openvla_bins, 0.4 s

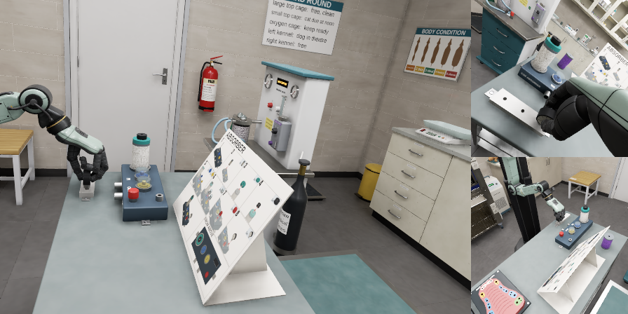R -457 56 1023, -15 93 33, 94 3 35, 14, tips 20 40 148, 31 73 150, 8 73 149, -13 49 76. Base. Camera 524, 15 -93 -33

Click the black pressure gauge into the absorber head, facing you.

145 111 118 128 128 128 1 127 122 132 128 130 129 128 130 129 128 128 124 128 128 128
